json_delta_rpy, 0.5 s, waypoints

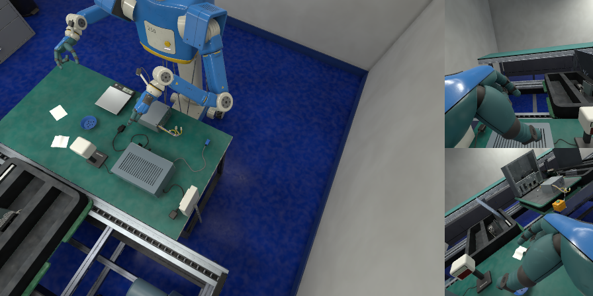R 389 -397 318, 64 65 -40, 67 -73 -12, 46, tips 15 3 125, 15 85 126, 6 43 75. L 540 87 385, 44 -50 -75, -89 -35 -29, 46, tips 15 -3 125, 15 -85 126, 6 -44 74. Base. Camera 881 613 1297, -37 -12 -92, -40 92 5

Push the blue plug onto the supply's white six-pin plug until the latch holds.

{"right": {"position": {"x": -1.3, "y": 77.7, "z": -7.7}, "rotation": {"roll": 4.7, "pitch": 1.6, "yaw": 16.8}, "grip": 0.23, "thumb": {"thumb_x": 0.0, "thumb_y": 16.9, "thumb_z": 0.1}, "index": {"index_x": 0.0, "index_y": -16.4, "index_z": 0.1}, "middle": {"middle_x": 0.3, "middle_y": -0.1, "middle_z": 0.2}}, "left": {"position": {"x": 6.1, "y": 39.7, "z": -42.8}, "rotation": {"roll": 15.2, "pitch": 12.2, "yaw": -10.7}, "grip": 0.24, "thumb": {"thumb_x": 0.0, "thumb_y": -16.9, "thumb_z": 0.1}, "index": {"index_x": 0.0, "index_y": 14.7, "index_z": 0.1}, "middle": {"middle_x": 0.3, "middle_y": 0.2, "middle_z": 0.2}}, "base": {"forward": 0.3, "left": -0.4, "turn_left": 0.0}}
